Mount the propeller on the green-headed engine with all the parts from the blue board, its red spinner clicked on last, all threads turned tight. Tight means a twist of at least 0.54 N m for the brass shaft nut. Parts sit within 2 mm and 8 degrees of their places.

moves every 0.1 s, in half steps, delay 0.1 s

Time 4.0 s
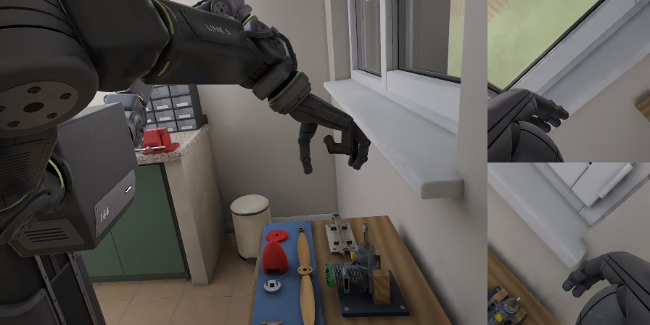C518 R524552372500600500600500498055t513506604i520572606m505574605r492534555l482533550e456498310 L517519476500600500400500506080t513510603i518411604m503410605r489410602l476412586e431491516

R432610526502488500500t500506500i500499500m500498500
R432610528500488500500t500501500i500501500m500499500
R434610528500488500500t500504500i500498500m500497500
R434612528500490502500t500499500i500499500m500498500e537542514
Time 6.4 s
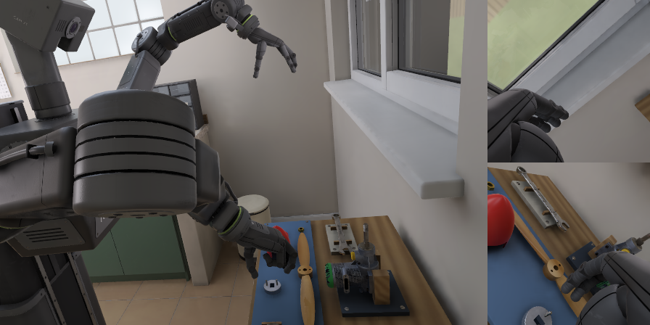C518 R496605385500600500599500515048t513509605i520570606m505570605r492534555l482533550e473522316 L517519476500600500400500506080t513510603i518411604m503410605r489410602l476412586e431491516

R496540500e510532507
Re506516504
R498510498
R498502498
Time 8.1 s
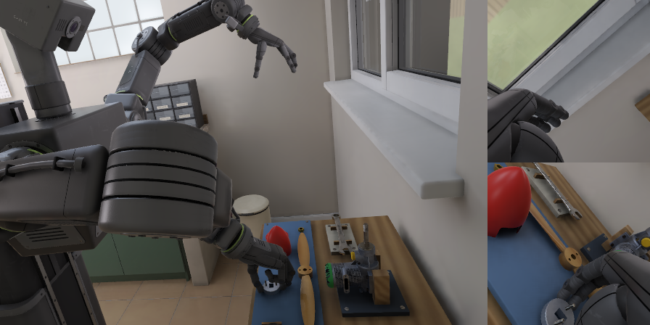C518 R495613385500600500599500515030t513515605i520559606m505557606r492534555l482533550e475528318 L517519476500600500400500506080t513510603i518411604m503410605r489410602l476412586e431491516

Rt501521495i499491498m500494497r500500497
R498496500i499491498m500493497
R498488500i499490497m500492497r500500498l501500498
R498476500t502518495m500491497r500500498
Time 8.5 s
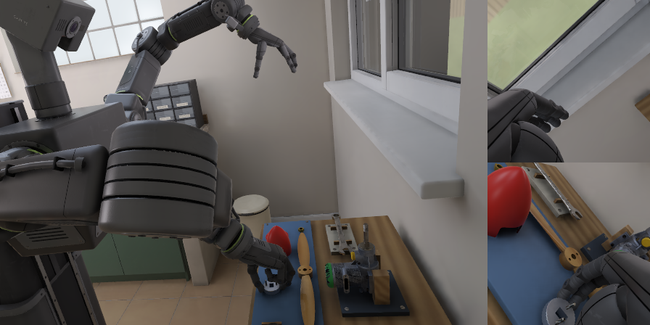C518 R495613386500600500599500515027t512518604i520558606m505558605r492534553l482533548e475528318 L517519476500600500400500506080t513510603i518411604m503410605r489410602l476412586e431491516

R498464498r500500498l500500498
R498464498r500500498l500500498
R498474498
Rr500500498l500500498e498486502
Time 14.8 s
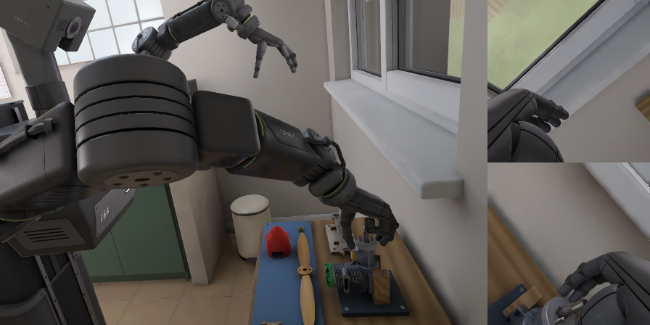C518 R539589376501600500599499510043t513511604i521566605m505566605r491534549l481534545e472515319 L517519476500600500400500506080t513510603i518411604m503410605r489410602l476412586e431491516

Rr500500504l500500502
Rl500500501
R498484498l500500501
R498460498r500500501
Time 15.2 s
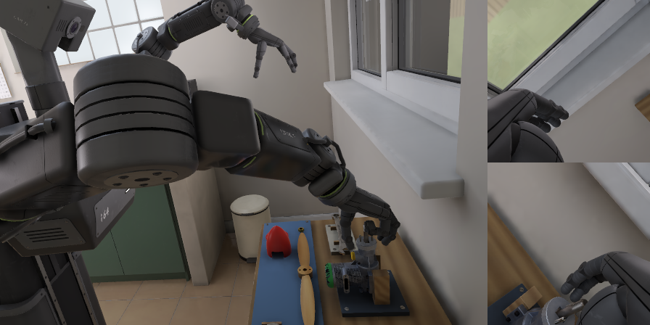C518 R539589376501600500599499510046t513510604i520568605m505568605r492534554l482533548e472515319 L517519476500600500400500506080t513510603i518411604m503410605r489410602l476412586e431491516

R498438496r500500501l500500501
R498428492l500500501
R499438490e484472493
R498462492e490482497
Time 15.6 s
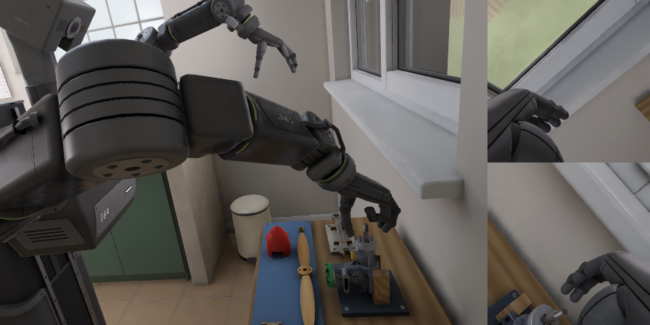C518 R540581376501600500599499510046t512510604i520568605m505568605r492534555l482533549e470512317 L517519476500600500400500506080t513510603i518411604m503410605r489410602l476412586e431491516

Re496492500
R498496498
hold
hold
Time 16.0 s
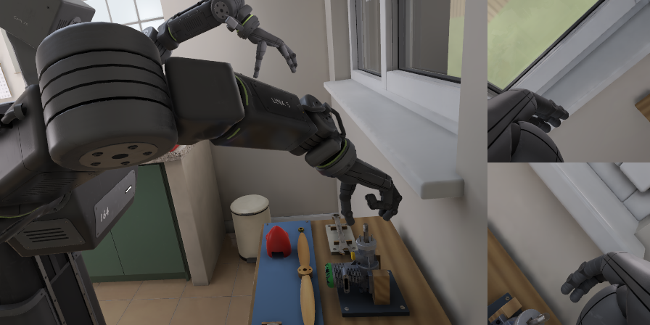C518 R540576375501600500599499511046t512510604i520568605m505568605r492534555l482533550e469509317 L517519476500600500400500506080t513510603i518411604m503410605r489410602l476412586e431491516

hold
hold
hold
R496498498
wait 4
Rt500498500i499503500m499496499
Rt500492501i497510501m499485491
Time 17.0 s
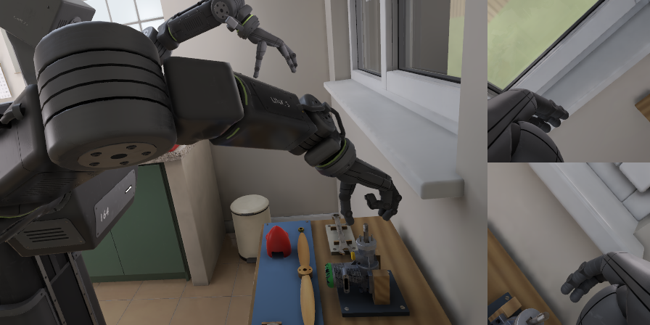C518 R539576375501600500599499510046t512510604i520568605m505568605r492534555l482533550e468509317 L517519476500600500400500506080t513510603i518411604m503410605r489410602l476412586e431491516

Rt500485500i495517500m499473476
Rt500483499i494517498m500473464
Rt500487498m501485469
Rm501495481
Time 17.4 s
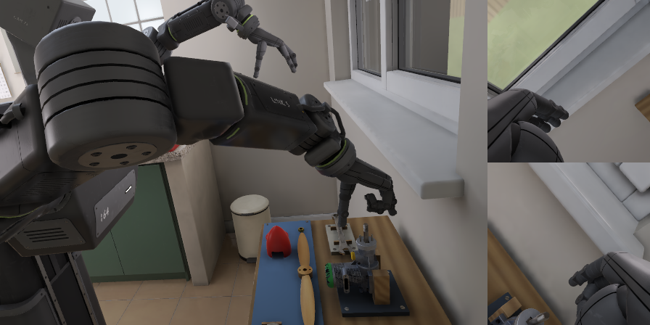C518 R540576375501600500599499510056t512493604i514587605m504539576r492534555l482533550e468509317 L517519476500600500400500506080t513510603i518411604m503410605r489410602l476412586e431491516

hold
Rm500499497
R496502504500498500500t500502501i500497501
R485510521500496500500t500508501i500492501
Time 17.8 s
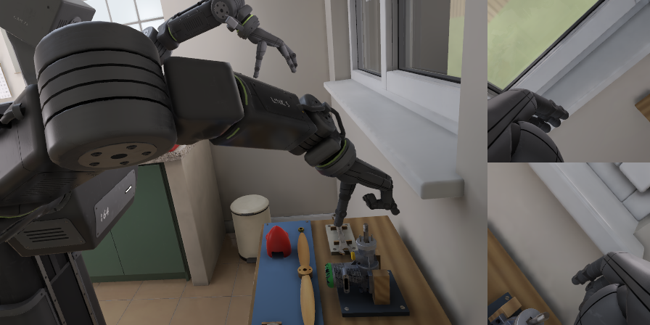C518 R540576375501600500599499510061t512489603i513589604m505537563r492534555l482533550e468509317 L517519476500600500400500506080t513510603i518411604m503410605r489410602l476412586e431491516

R470522544500494500500t501511498i500489496
R452534570500492500500t500512494i500488491e520502535
R439544589500488500500i500496494e526506545
R433550598500486500500i500498495e531510556
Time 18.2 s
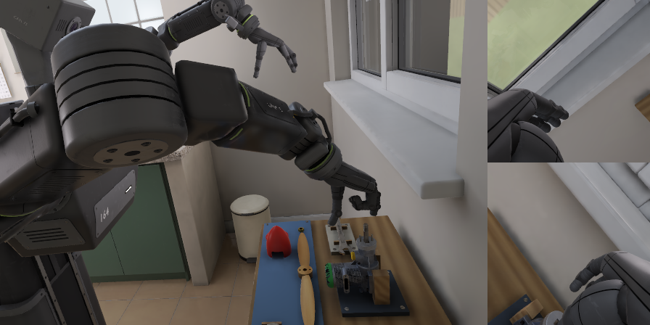C518 R534580383501600500599499514038t514504603i513574599m505536563r492534555l482533550e470510319 L517519476500600500400500506080t513510603i518411604m503410605r489410602l476412586e431491516

R430552602500486502500e533518560
R432552602500486502500t499496490e534522568
R432552602500486500500t500501496i500495499m500500499l501500500e534528572
R432552604502486500500t500509504i501487498m500500498r500500498l501500499e534542570
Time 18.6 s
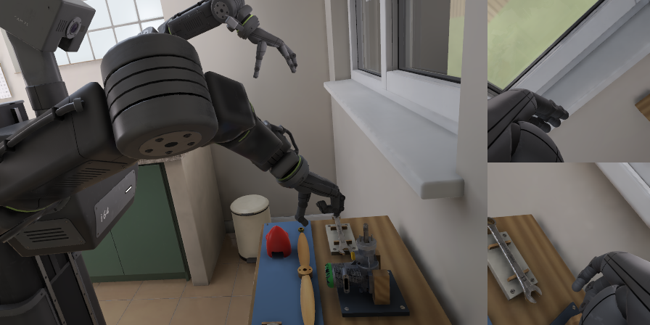C518 R523589401500600500597500522036t513506598i513574596m505536563r492534555l482533550e475512329 L517519476500600500400500506080t513510603i518411604m503410605r489410602l476412586e431491516

R430552604502486500500t500496502i500501500m500501500r500500501l501500500e534558568
R430552602502486500500t500497495i500504500m500500501r500500501
R432550600500486500500t500501497i500500501m500500499r500501500
R439544589500488500500t500513498i501488498m500500497r500500497l500500498
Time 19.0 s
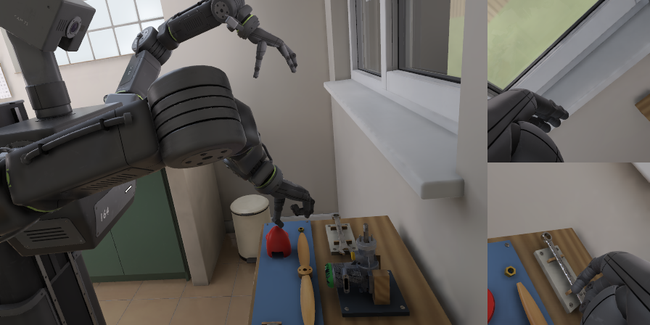C518 R512598419500600500595500530035t513506599i513571596m505537562r492534556l482533550e481520342 L517519476500600500400500506080t513510603i518411604m503410605r489410602l476412586e431491516

R450536573500490500500t500497499i500503500m500500501r500500501l500500501
R467522546502494500500t500494496m500500502r500500501l500500501
Rt500492497i499510501m500500502
hold
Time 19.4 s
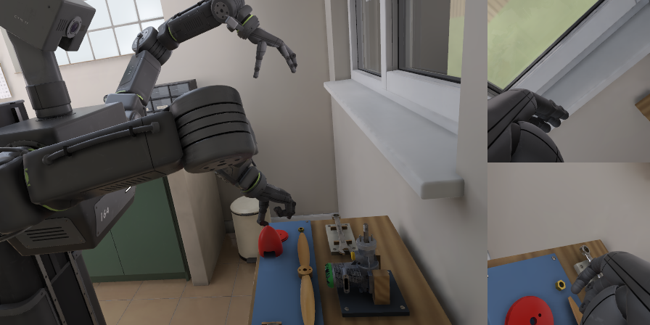C518 R504604431500600500594500535035t513507596i513572596m505537562r492534556l482533550e483526353 L517519476500600500400500506080t513510603i518411604m503410605r489410602l476412586e431491516

hold
hold
hold
R494518502
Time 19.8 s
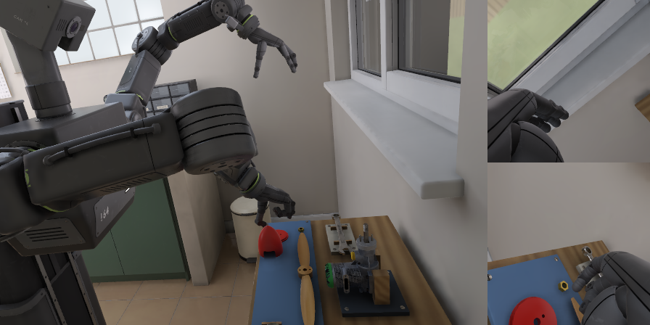C518 R504604431500600500594500535037t513505595i513574596m505537563r492534556l482533550e483527354 L517519476500600500400500506080t513510603i518411604m503410605r489410602l476412586e431491516

R492536506
R492550506e506556508
R494550504
R494544502
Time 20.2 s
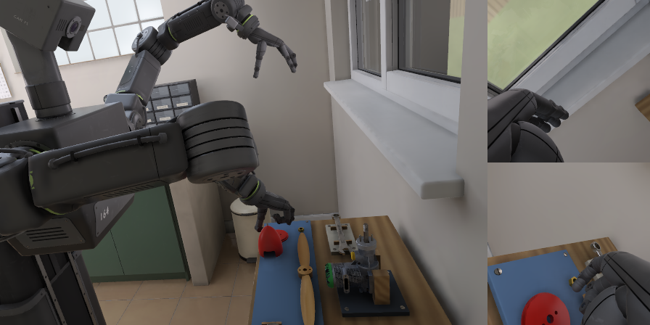C518 R503610432500600500594500535037t513505595i513574596m505537563r492534556l482533550e484531355 L517519476500600500400500506080t513510603i518411604m503410605r489410602l476412586e431491516

R496532500
R498518498
R498508498
hold
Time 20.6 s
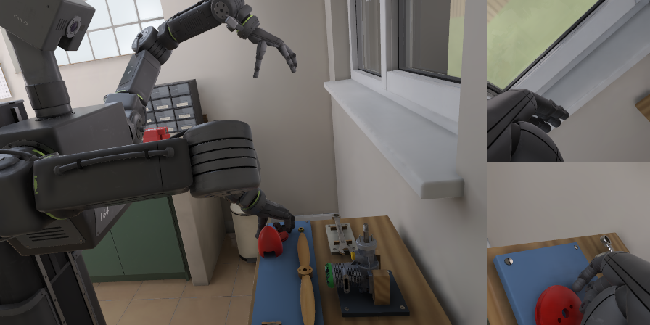C518 R503615432500600500594500535037t513505595i512574596m505537563r492534556l482533550e484537356 L517519476500600500400500506080t513510603i518411604m503410605r489410602l476412586e431490516

hold
hold
Rt500505496i500495496
hold
Ri501495496
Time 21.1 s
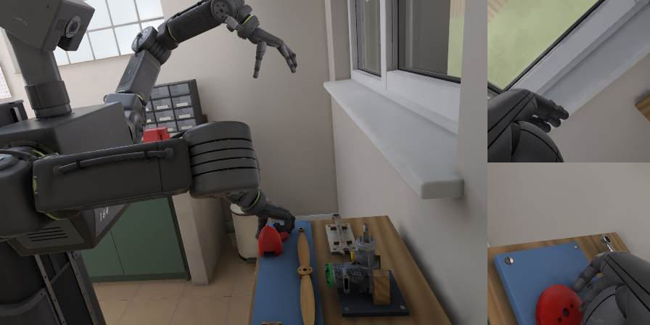C518 R503616432500600500594500535033t513508593i512571594m505537563r492534556l482533550e484537355 L517519476500600500400500506080t513510603i518411604m503410605r489410602l476412586e431490516

Rt500501500i501499501
Rt500503500i501496501m500500499r500500499l500500499
Rt500505500i500494501m500500497r500500497l500500498
Rt500506500
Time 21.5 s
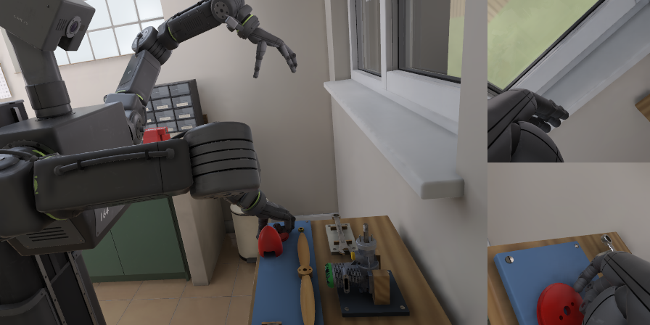C518 R503616432500600500594500535031t513509592i513570593m505537562r492534555l482533550e484537356 L517519476500600500400500506080t513510603i518411604m503410605r489410602l476412586e431490516

R498498498t500507499i501492499m500500497l501500498
R498492498t500508499m500500497r500500498l501500498
R498486498r500500498
R498476498m500500497r500500498l500500498
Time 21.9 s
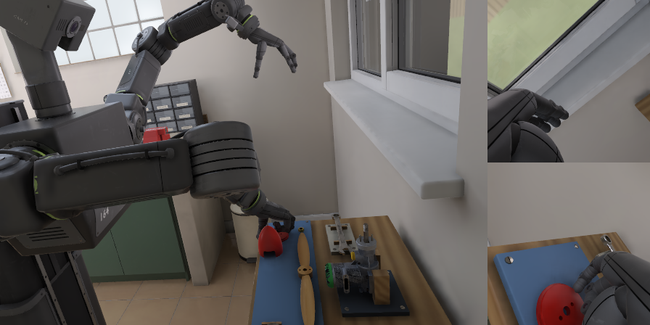C518 R503615432500600500594500535031t513509592i513570593m505537558r492534552l483533547e484537355 L517519476500600500400500506080t513510603i518411604m503410605r489410602l476412586e431490516

R496470498
R496472498m500500498r500500498l500500498
R498480500m500500498r500500498
hold
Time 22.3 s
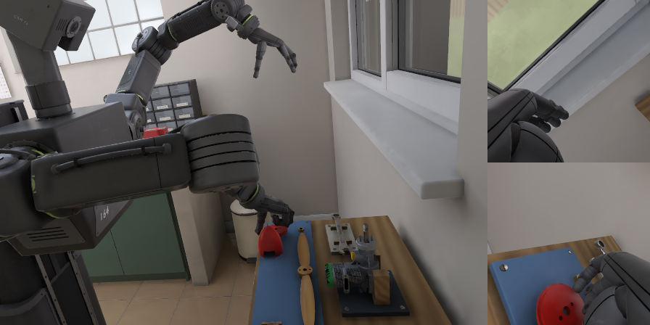C518 R503611432500600500594500535031t513509592i513570593m505537555r492534550l482533545e484535355 L517519476500600500400500506080t513510603i518411604m503410605r489410602l476412586e431490516

hold
Rm500501498r500501498l500501499
hold
R500496494
R511484479500502500500
R524466457500504500500
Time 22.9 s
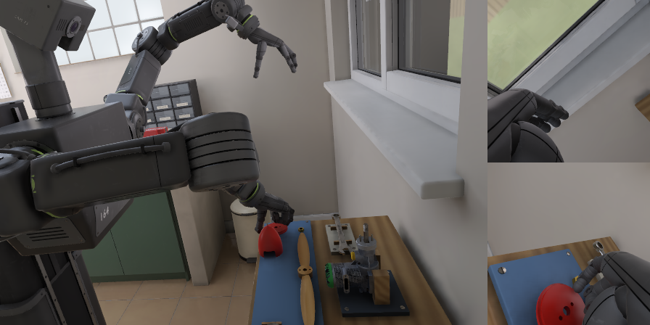C518 R503610432500600500594500535032t513509592i513570593m505538553r492535548l482534544e484534354 L517519476500600500400500506080t513510603i518411604m503410605r489410602l476412586e431490516

R538448436500506500500r499501499l500501499e493460444
R546436422500508498500e488448429
R551430417502508498500e482448423
R551428415502510500500e478452423
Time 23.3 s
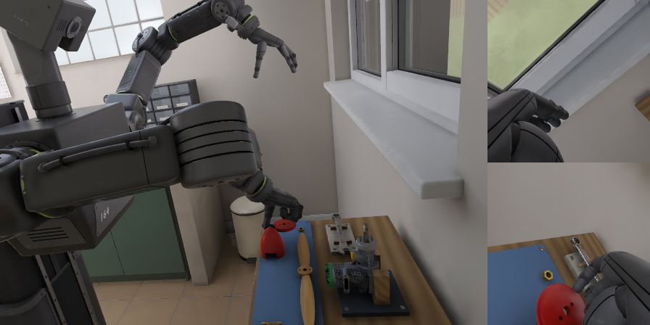C518 R509603423500600500595500532032t513509592i513570593m505538553r491535547l482535543e483528346 L517519476500600500400500506080t513510603i518411604m503410605r489410602l476412586e431491516

R551428415500510500500e474456424
R553428415500510500500e472458430
R553428413500510500500e470462434
R553428413500510500500e467466436
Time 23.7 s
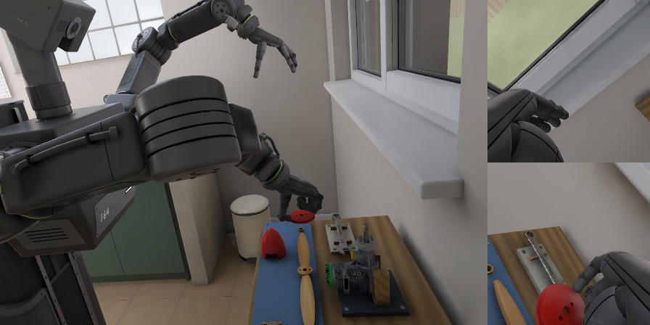C518 R518591409500600501596499527032t513509592i513570593m505538553r491535547l482535543e479520332 L517519476500600500400500506080t513510603i518411604m503410605r489410602l476412586e431491516

R553430411500508500500e467472440
R555436411500508498500e467480444
R557452405502510498500e471490448
R559470403502510498500
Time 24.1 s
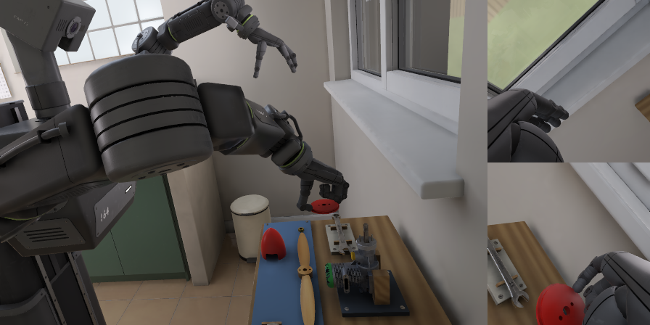C518 R527579394500600501598499522032t513509592i513570593m505538553r491535547l482535543e473515321 L517519476500600500400500506080t513510603i518411604m503410605r489410602l476412586e431491516

R555492409500510500500
R546510424500508500500
R529514451
hold
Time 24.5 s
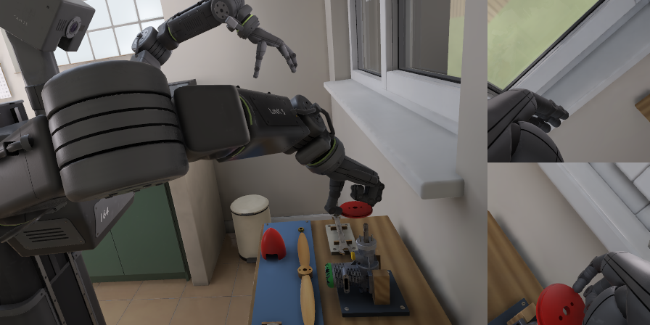C518 R536576380501600502599499517032t513509592i513570593m505538553r491535547l482535543e470516314 L517519476500600500400500506080t513510603i518411604m503410605r489410602l476412586e431491516

hold
hold
hold
hold
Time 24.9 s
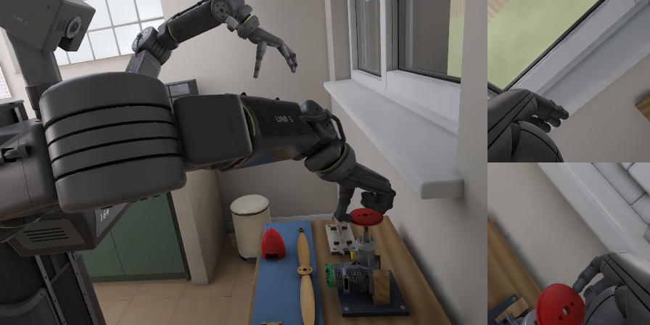C518 R539578376501600502599499516032t513509592i513570593m505538553r491535547l482535543e469517313 L517519476500600500400500506080t513510603i518411604m503410605r489410602l476412586e431491516

R498508500t501507499i500492498r500501500
R498516500502500498500
R498518498
R498516498
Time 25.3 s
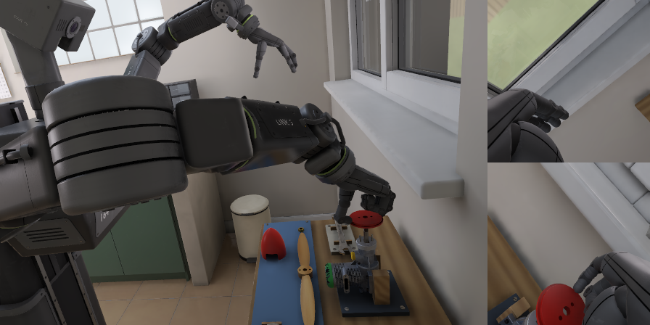C518 R539579376501600502599498516032t513509592i512570593m505538553r491536547l482535543e470518313 L517519476500600500400500506080t513510603i518411604m503410605r489410602l476412586e431491516

R498512498
R498510500
R498506500
hold
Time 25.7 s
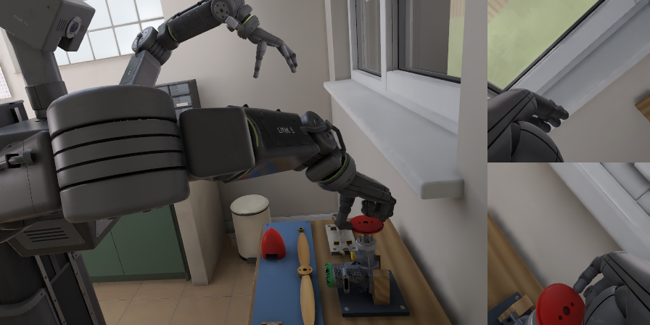C518 R539582376501600503599498516032t513509592i512570593m505538553r491536547l482535543e470519313 L517519476500600500400500506080t513510603i518411604m503410605r489410602l476412586e431491516

hold
R496500498
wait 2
R498512500
R498524500
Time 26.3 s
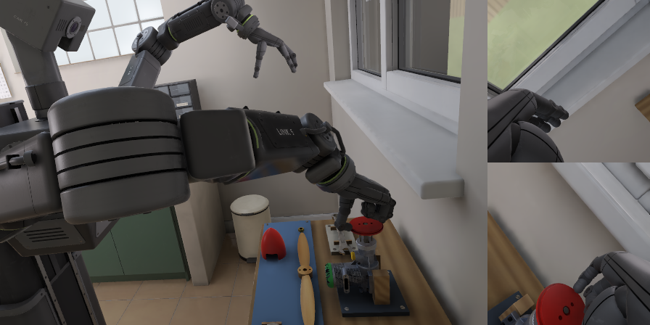C518 R539582376502600503599498516032t514509592i512570593m505538553r491536547l482535543e470520313 L517519476500600500400500506080t513510603i518411604m503410605r489410602l476412586e431491516

R498530500e508508508
R498528498e506508506
R498522498
R498518498
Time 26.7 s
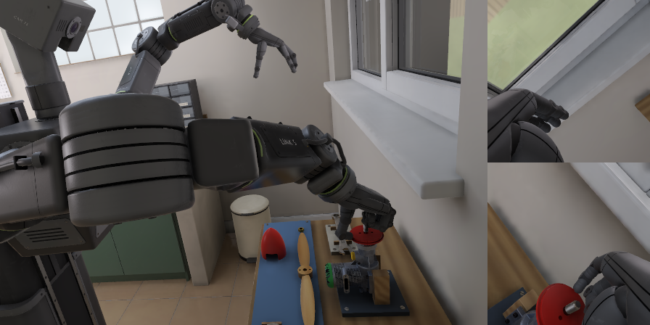C518 R539587376501600503599498516032t514509592i512570593m505538553r491536547l482535543e471521313 L517519476500600500400500506080t513510603i518411604m503410605r489410602l476412586e431491516

R498512498
hold
hold
hold
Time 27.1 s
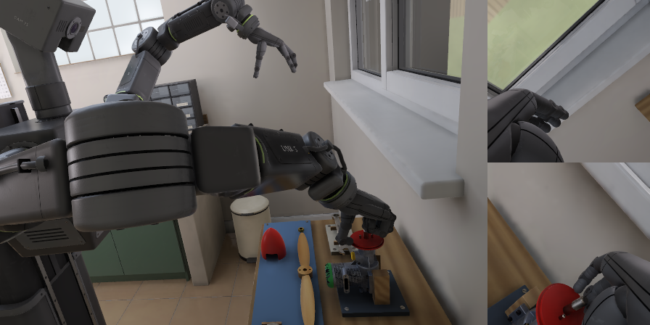C518 R539589376502600503599498516032t514509592i512570593m505538553r491536547l482535543e471522313 L517519476500600500400500506080t513510603i518411604m503410605r489410602l476412586e431491516

Rt499506499i501494499
Rt500502500i501498500
Rt500499501i500501501
Ri500502502
Rt501497503i499503503
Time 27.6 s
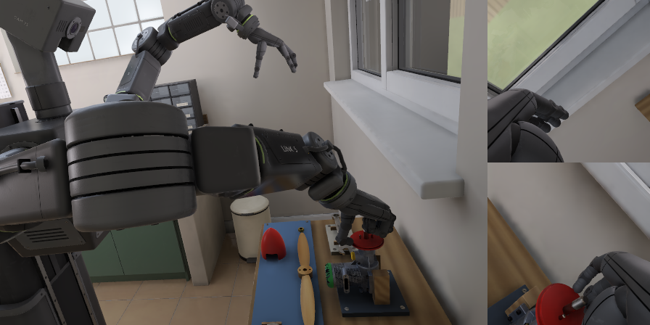C518 R539589376501600503599498516032t514509592i513571593m505538553r491536547l482535543e471522313 L517519476500600500400500506080t513510603i518411604m503410605r489410602l476412586e431491516

Rt500497504i500503504
Rt500496504i500503504
hold
R496494500m500499503r500500501l500500501
R496472500t499499501m500499506r500498505l501498505
R498448498m500498506r500499504l500499504
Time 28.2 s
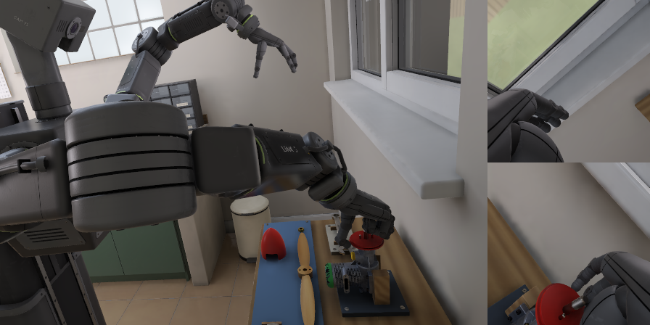C518 R539589376501600503599498516039t514504597i512575599m505538553r491536547l482535543e471522313 L517519476500600500400500506080t513510603i518411604m503410605r489410602l476412586e431491516

R498428494t499499500m500500506r500497504l501498503
R499426490m500500504r500499504l501499502
R499446490r500499504l501499502
Rm500500502
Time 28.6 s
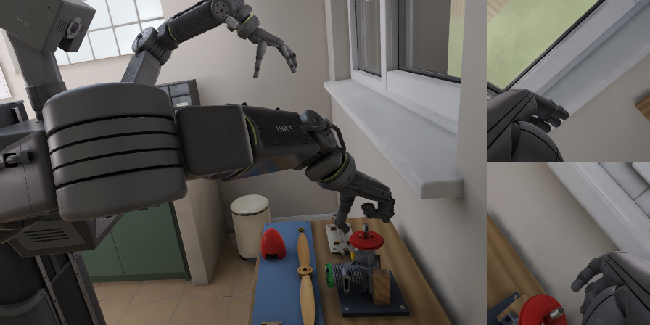C518 R539579375502600503599498516040t513503598i512575599m505536561r491533552l482533547e469518312 L517519476500600500400500506080t513510603i518411604m503410605r489410602l476412586e431491516

Rl500500501
Rl500500501
Rl500500501
hold
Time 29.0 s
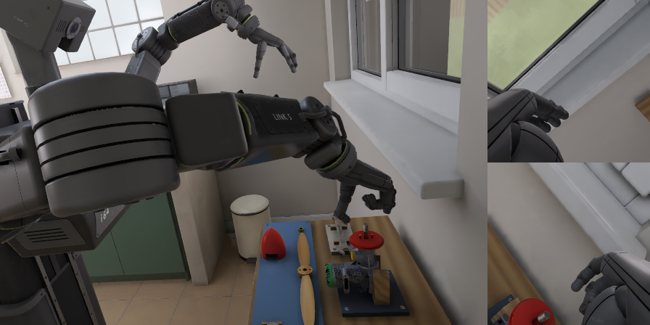C518 R539576375501600503599498516040t513503598i512575599m505536562r491533555l482532549e468517312 L517519476500600500400500506080t513510603i518411604m503410605r489410602l476412586e431491516

Ri500501500
Rt500497503i502504503m500501509
Rt502492506i504509506m499509527
Rt502489506i505512505m499533540
Rt502490503i505509502m500550532
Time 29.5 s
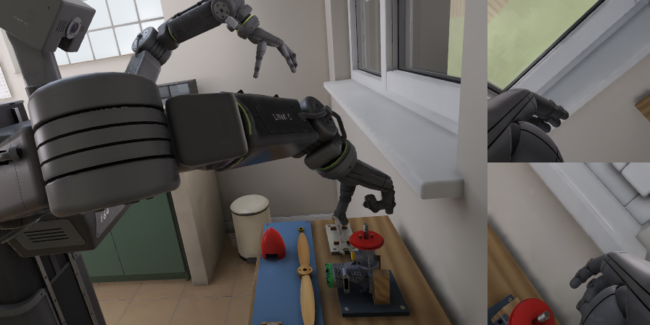C518 R539576375502600503599498516051t514498602i515583603m504539581r491533555l482532550e468517312 L517519476500600500400500506080t513510603i518411604m503410605r489410602l476412586e431491516

Rt499494500i504504500m501540516
Rm501525502
Rm501510499
hold
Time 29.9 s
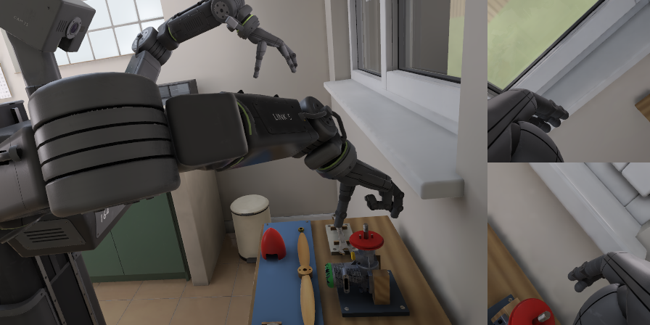C518 R539576375502600503599498516080t513490603i520590604m505586605r491533555l482532550e468517312 L517519476500600500400500506080t513510603i518411604m503410605r489410602l476412586e431491516

R488494505500504500500t499505501i500494501m500492500
R469484516500508500500t499511501i500489501m500487500e498480508
R444488533500516502500t500512501i500487501m500487500e499472514
R422502544498524502500t500513500i500488500m500488500
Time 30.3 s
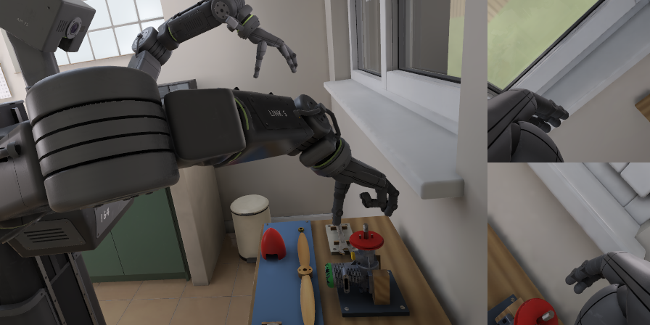C518 R537575376502600503599498513070t513497605i520581605m505579605r491533555l482532550e468516312 L518519476500600500400500506080t513510603i518411604m503410605r489410602l476412586e431491516

R415534549498530502500t500511500i500488500m500488500
R424568544498530502500t500511500i500490500m500495500
R434594538498530502500t500506500i500496500m500495500
R440606535498528502500t500504500i500497500e541540552
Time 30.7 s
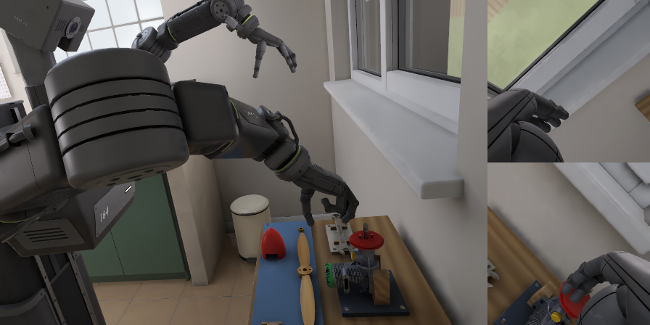C518 R523582384501600502600499496044t513510605i520567605m505568605r491533555l482532550e470514316 L517519476500600500400500506080t513510603i518411604m503410605r489410602l476412586e431491516

R444598531498526502500t500503500i500497500e539532562
R450584527498522500500t501515498i500491499m500493499r500501498l500501499e532518566
R461560520498516500500t500503500i500498500m500498500r500501500l500500501e523512551
Rt500498500i500502500m500501500r500500501e512506529
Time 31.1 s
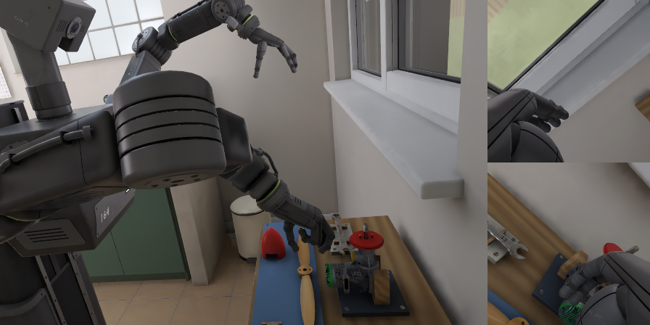C518 R515598390500600500598500482030t513519604i520561605m505563605r491534554l482533549e477519326 L517519476500600500400500506080t513510603i518411604m503410605r489410602l476412586e431491516

R490512503
hold
hold
hold
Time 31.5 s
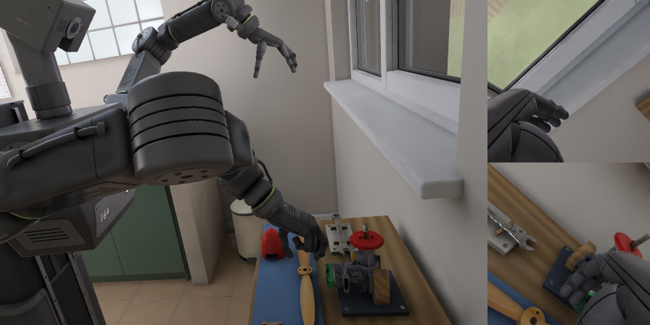C518 R513601391500600500598500479038t513514604i520565605m505565605r492534556l482532550e478520330 L517519476500600500400500506080t513510603i518411604m503410605r489410602l476412586e431491516

R498498498
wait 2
R500516504
R499534510
R499550512
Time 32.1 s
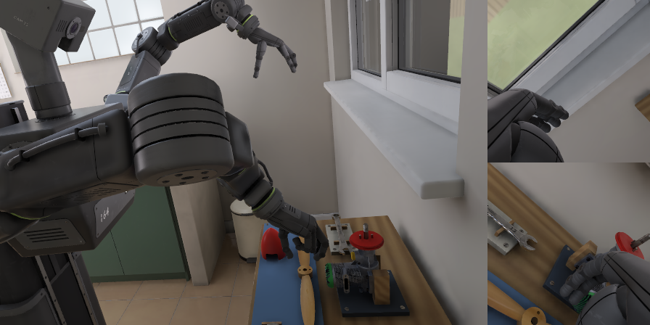C518 R513602391500600500598500479038t513514604i520565605m505565605r492534556l482532550e478520330 L517519476500600500400500506080t513510603i518411604m503410605r489410602l476412586e431491516

R500552508
R500544504
R498532500e506518508
R498520500
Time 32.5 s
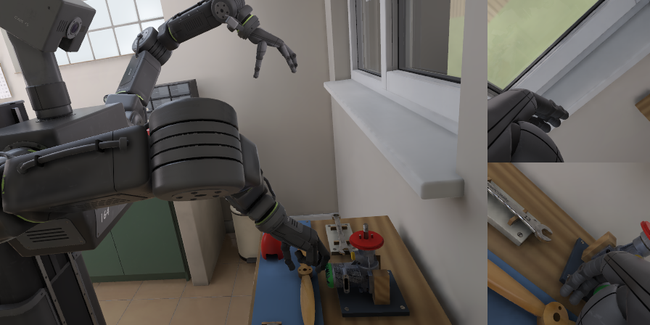C518 R513611393500600500598500479038t513514604i520565605m505565605r492534556l482532550e481527333 L518519476500600500400500506080t513510603i518411604m503410605r489410602l476412586e431491516

hold
hold
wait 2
Rt500505500i500495500m500495500
hold
